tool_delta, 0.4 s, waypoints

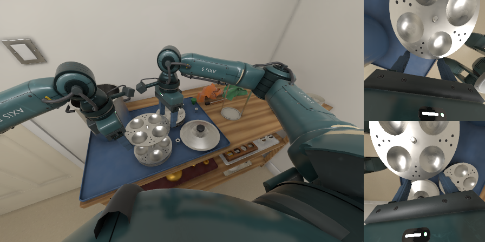R -56 322 341, -11 99 -8, -58 0 81, 71. L -189 321 245, 10 99 8, 59 0 -81, 70. Base. Camera 479, 0 70 71, 100 0 0

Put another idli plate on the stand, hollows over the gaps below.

R508499502500502500499 L506501502500503500499 B500500500
